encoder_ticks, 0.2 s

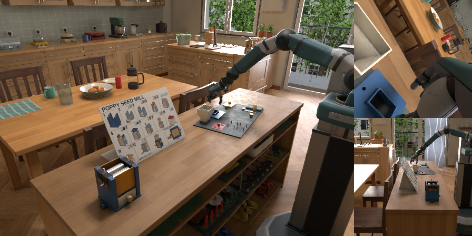R joints 99 65 68 8 -23, -50 -717 907, -24 -3 -97, 16 -99 -1, 35, tips 15 13 124, 15 81 126, 7 43 74. Torso joints 739. Base. Camera 1236 86 1474, -68 -60 -42, -66 75 1
3172,2790,2825,2134,1789,35,15,13,124,15,81,126,7,43,74,739,0,0,2048

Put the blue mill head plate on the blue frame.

3172,2798,2827,2120,1788,35,15,12,124,15,81,126,7,43,73,739,0,0,2048
